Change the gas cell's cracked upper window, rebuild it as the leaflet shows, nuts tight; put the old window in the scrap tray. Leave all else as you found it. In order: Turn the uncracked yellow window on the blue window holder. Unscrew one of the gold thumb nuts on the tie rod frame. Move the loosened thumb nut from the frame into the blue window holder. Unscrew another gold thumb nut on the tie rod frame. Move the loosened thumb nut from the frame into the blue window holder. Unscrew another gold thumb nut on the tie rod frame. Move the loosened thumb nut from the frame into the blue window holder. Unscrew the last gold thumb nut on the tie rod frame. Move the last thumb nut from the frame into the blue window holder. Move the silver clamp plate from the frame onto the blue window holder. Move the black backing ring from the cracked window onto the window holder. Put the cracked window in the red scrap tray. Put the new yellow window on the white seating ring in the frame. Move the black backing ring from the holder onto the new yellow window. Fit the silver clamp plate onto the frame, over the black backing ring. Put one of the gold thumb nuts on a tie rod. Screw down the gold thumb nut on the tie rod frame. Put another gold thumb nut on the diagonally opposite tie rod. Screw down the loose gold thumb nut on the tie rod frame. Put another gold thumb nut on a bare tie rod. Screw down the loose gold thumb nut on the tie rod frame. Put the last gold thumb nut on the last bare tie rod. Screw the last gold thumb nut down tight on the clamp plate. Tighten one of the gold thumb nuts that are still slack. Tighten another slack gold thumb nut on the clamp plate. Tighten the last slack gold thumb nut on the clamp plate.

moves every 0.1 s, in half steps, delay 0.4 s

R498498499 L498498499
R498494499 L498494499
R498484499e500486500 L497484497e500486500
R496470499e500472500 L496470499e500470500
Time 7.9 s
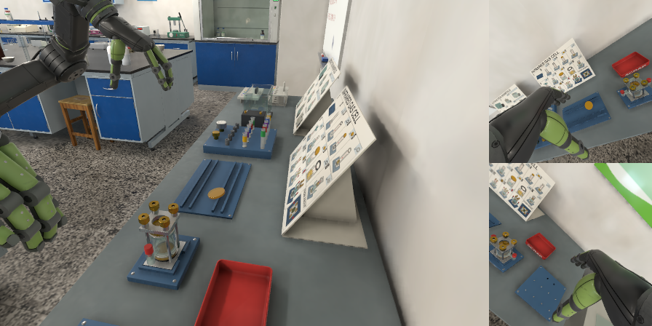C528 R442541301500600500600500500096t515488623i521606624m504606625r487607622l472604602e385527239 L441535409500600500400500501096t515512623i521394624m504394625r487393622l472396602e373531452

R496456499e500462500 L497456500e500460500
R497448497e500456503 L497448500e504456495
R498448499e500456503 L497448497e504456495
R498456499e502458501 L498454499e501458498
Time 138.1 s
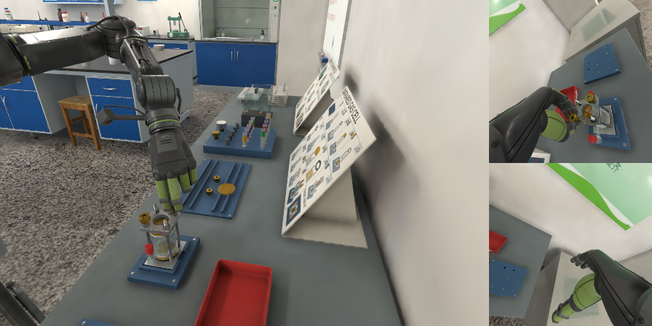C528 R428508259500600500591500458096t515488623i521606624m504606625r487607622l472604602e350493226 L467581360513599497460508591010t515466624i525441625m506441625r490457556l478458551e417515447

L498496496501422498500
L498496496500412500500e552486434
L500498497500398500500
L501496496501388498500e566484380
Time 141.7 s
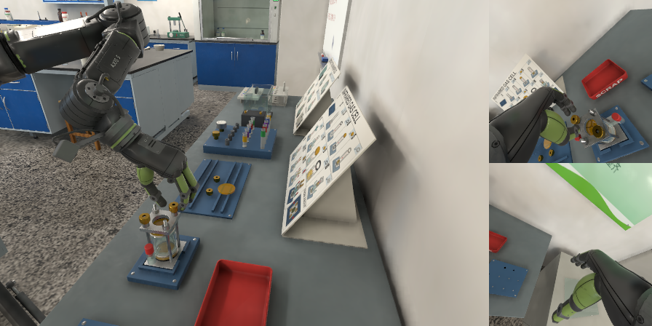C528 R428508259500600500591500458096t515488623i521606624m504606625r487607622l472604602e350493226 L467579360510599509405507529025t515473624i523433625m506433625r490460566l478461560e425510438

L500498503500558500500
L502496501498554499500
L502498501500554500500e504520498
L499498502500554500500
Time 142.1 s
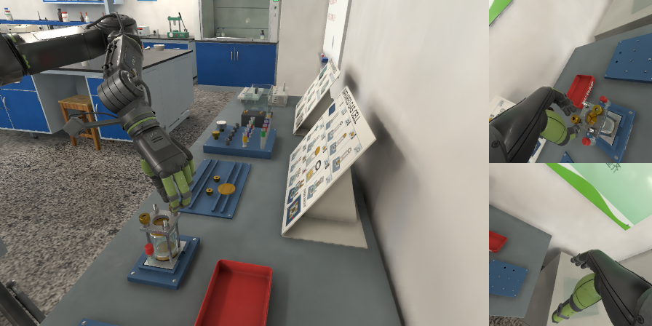C528 R428508259500600500591500458096t515488623i521606624m504606625r487607622l472604602e350493226 L467579360513599501436508576025t515473624i523433625m506433625r490460566l478461560e417514447

L497498500500560500500e516530487
L500496500500568500500e525538480
L498500499499576502500
L498498499497588500500e546526447
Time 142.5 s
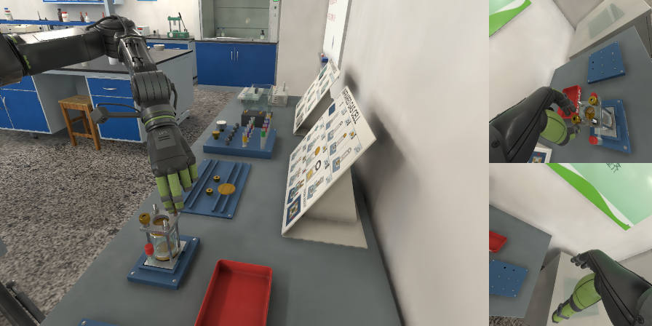C528 R428508259500600500591500458096t515488623i521606624m504606625r487607622l472604602e350493226 L468579360513599496467508594025t515473624i523433625m506433625r490460566l478461560e417515447

L500496497498602499500
L500498497498610499500
L500496497500610500500
L500500497501610498500e551496380
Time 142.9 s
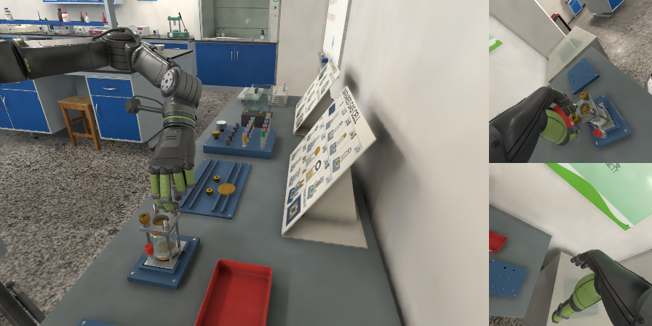C528 R428508259500600500591500458096t515488623i521606624m504606625r487607622l472604602e350493226 L468579360507599489525509596025t515473624i523433625m506433625r490460566l478461560e424523440

L500500497501612498500
L500500497503606497500e530488389
L498504499503596497500e518480402
L500500500503582497500t500496500i500504500m500504500e510462418
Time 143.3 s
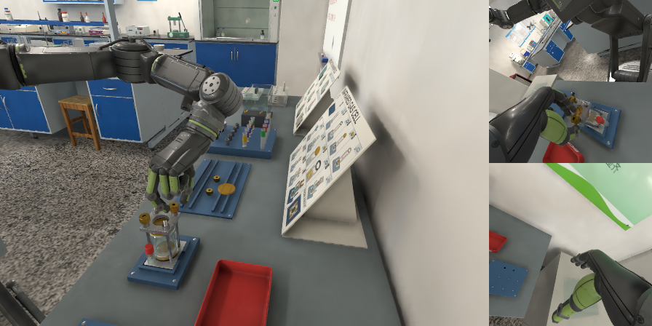C528 R428508259500600500591500458096t515488623i521606624m504606625r487607622l472604602e350494227 L468579360498599485582510557025t515473624i523433625m506433625r490460566l478461560e434526424

L500498500504560498500e503464439
L499498502504536498500t500496500i500504500m500504500
Lt500497500i500505500m500504500
Lt500497500m500504500
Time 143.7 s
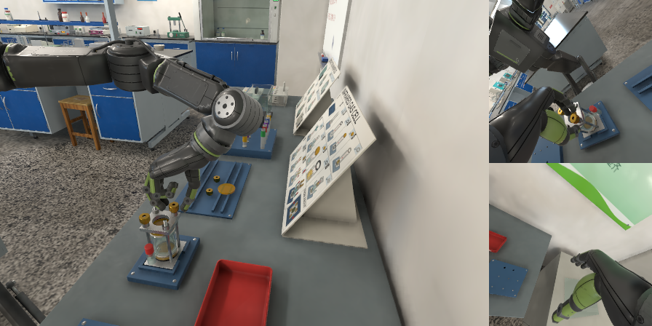C528 R428508259500600500591500458096t515488623i521606624m504606625r487607622l472604602e350493226 L468580359487599489596510475025t515473624i523433625m506433625r490460566l478461560e441521398

Lt500497500i500501500m500504500
Lt500501500m500502500
Lt501496499i499504499r500500499l500500499
Lt501490497i499507498m500504498r500500497l501500497
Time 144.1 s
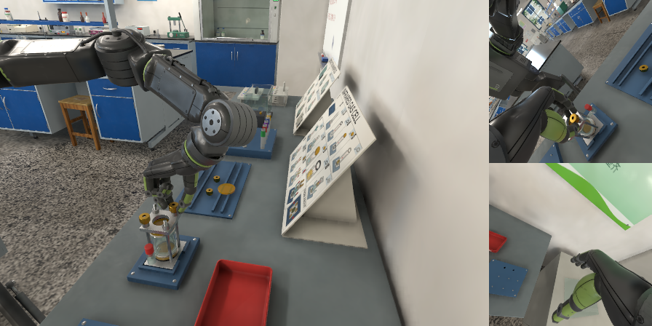C528 R428508259500600500591500458096t515488623i521606624m504606625r487607622l472604602e350493226 L468580359486599494588510454015t515469624i524438626m506439625r490460566l478461560e441519394

L500500500t501489497i499507498
Lt501489497i499507498m499506498r500500497l501499497
Lm499506498r500500497l501500498
Lt502488496i499508497m499506497r500500497l500500498
Lt502486496i499509497m500507497r500500497l500500498
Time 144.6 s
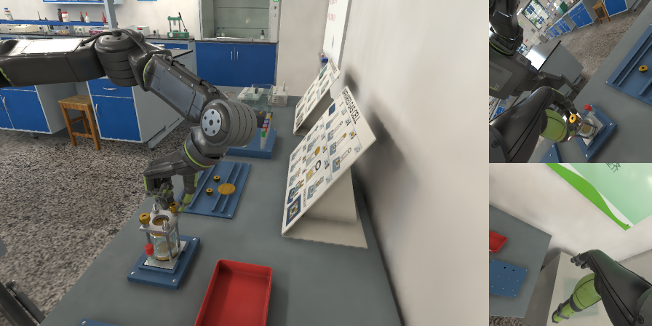C528 R428508259500600500591500458096t515488623i521606624m504606625r487607622l472604602e350493226 L468580359486599494589510455012t515467624i524440625m507440625r490460564l479461558e441519394

Lt502485495i498510497r500500497l500500498
L499498502498482499500l500499498e500500506
L497498503498456499500r500499498l500499498
L496498505500426500500t502486495l500499498e495500549
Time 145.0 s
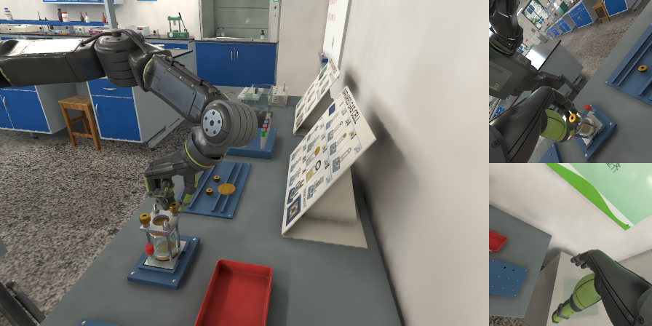C528 R428508259500600500591500458096t515488623i521606624m504606625r487607622l472604602e350493226 L468580359486599494589510455011t515466624i524440625m506441625r490460561l479460555e441519394

L496498505500400500500
L496498505500388500500r499499499l500499499
L496498505500384500500e469500616
L495498503500382500500
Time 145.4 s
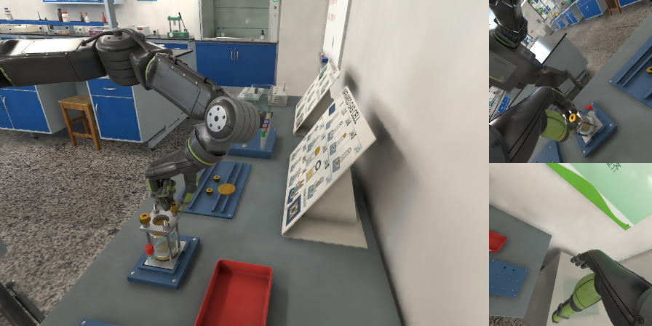C528 R428508259500600500591500458096t515488623i521606624m504606625r487607622l472604602e350493226 L468580359489599491597509476010t514466624i524440626m506441625r491460558l479459552e441519400

L494498500498382499500r500499499e443492618
L494498500498390499500
L494498500498398499500e445490579
L496498499498410499500
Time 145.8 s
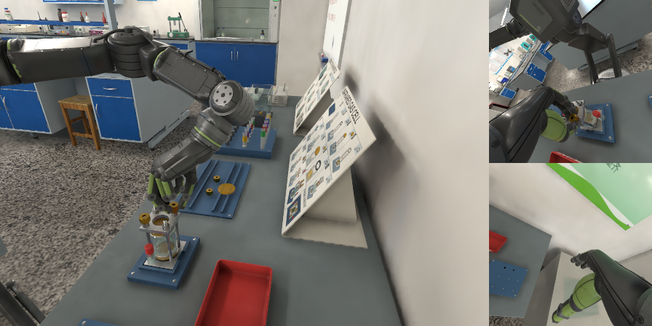C528 R428508259500600500591500458096t515488623i521606624m504606625r487607622l472604602e350493226 L468580360499599487582509556010t514466623i524440626m506441625r490459557l478458551e433518425

L496498499498428499500
L496498499500442500500
L496498499501448498500
L496498499501448498500
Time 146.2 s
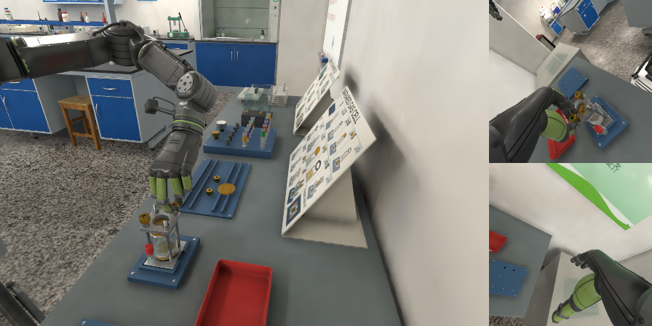C528 R428508259500600500591500458096t515488623i521606624m504606625r487607622l472604602e350493226 L468580360508599490517508598010t514466624i524440626m506441625r490458556l478458551e421516443

L497498497500448500500e495502506
L497498497500448500500e499516504
L497498497500446500500e503520503
L497498497500446500500e510520495
